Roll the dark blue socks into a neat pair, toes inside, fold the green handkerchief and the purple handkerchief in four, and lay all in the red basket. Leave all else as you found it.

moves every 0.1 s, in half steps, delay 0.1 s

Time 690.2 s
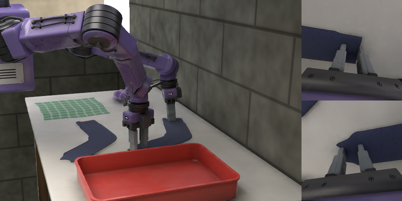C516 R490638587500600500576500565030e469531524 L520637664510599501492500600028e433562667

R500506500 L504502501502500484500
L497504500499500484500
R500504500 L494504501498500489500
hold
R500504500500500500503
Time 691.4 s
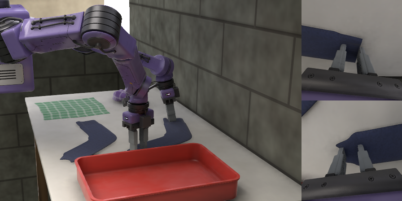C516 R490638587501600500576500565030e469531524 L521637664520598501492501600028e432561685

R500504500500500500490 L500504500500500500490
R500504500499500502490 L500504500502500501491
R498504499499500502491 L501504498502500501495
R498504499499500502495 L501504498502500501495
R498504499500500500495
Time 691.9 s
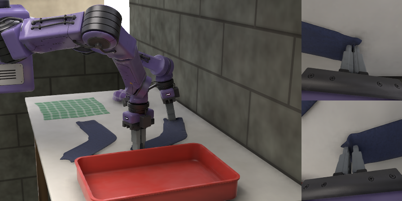C516 R490638587501600500576500565003e469531524 L521637664520598502492500600004e432561685

hold
hold
L500504500500500500490
hold
hold
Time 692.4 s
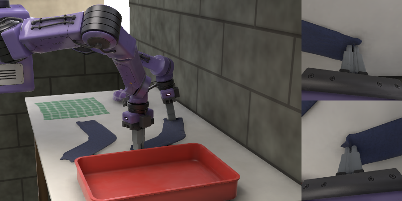C516 R490638587501600500576499565002e469531524 L521637664520598502492500600004e432561685

hold
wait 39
R497484498 L496484495
R492460497500498503500 L490460490
R488426499 L482428484e493460547
R483400500e472454467 L475402480499500502500e493448551
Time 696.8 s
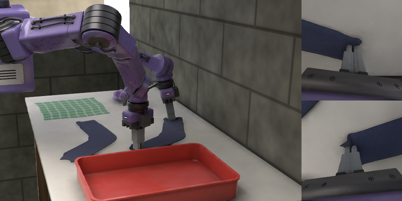C516 R489636587501600500576500565002e468530523 L520636664520598502492500600004e432560686

R480386500e468452465 L470388476e493442551
R480388500499500502500e466456466 L470388476e491442540
R484406498e471464475 L475406480
R488428499e478472482 L482428484
R493456500 L488456489
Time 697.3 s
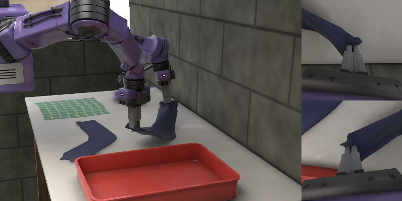C516 R486617587500600500576500565002e462522517 L516617660520598501492500600004e430549696

hold
R497492500
hold
hold
hold
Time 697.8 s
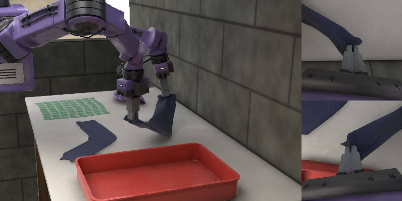C516 R485611586499600500576501565002e461520515 L514611658519598501492500600004e430546697

B499500500
B490500500
B474500501
B458500501
B447500501
B443500501
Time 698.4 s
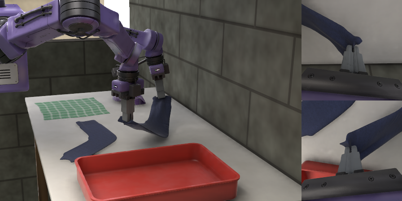C516 R481612585498600500576501565002e453520513 L510612657518598501492500600004e422546694

B447500501
B458500501
B475500501
hold
hold
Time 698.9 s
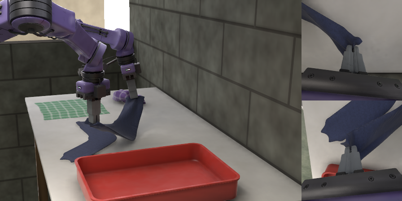C516 R454611576500600500575500566002e431520505 L483610648520598502491500600004e400546687

hold
hold
hold
hold
hold
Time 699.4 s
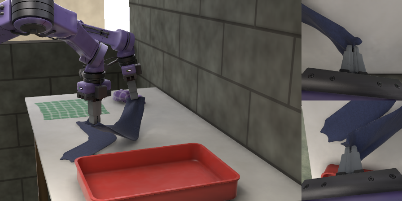C516 R455611577499600500575501566002e431520505 L484611649519598501491500600004e400546687

hold
hold
hold
hold
R495498497500492500500 L474500501499492504500
